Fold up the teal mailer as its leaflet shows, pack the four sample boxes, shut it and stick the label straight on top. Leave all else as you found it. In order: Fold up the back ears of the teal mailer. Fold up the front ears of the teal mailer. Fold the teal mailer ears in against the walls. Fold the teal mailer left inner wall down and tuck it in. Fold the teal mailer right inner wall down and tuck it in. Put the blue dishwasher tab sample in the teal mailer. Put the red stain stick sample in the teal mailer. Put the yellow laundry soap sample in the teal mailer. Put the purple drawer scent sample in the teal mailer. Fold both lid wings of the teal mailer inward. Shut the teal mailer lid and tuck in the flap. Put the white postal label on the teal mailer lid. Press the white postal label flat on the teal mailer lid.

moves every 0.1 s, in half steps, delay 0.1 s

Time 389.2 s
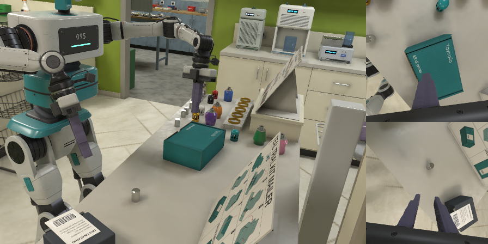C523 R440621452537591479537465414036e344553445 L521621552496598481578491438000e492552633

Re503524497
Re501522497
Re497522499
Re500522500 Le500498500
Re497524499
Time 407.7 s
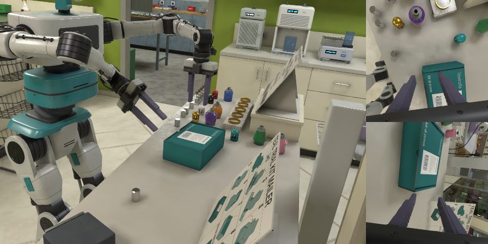C523 R487621519573557462550418473066e423549479 L526616576502600499589498454066e490548644

R478468446506502515504 L524472564500500500504
R484478461505502511500 L518480544
R493486477502500506500 L512488528503500501500
R497494488501500502500 L505494513
hold
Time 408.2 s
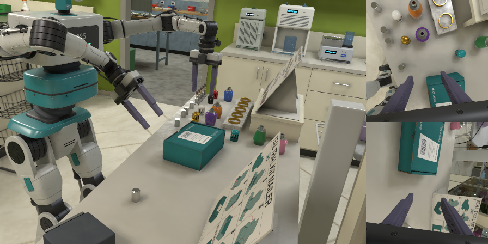C523 R484616510568564465557423470070e414543469 L530611587501600499588499453070e488547651

hold
hold
hold
hold
hold
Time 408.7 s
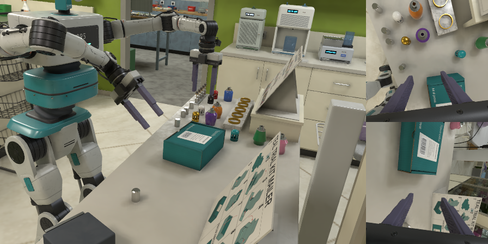C523 R484616510568564464557423470070e414543469 L530611587501600499589499453070e488547651

hold
hold
hold
hold
hold
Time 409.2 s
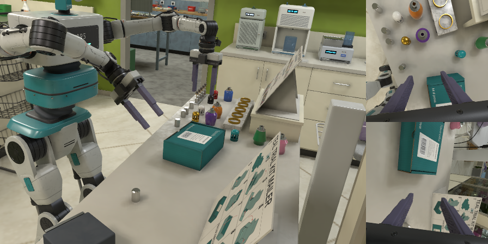C523 R484616510568564464557423470070e414543469 L530611587501600499589499453070e488547651

done
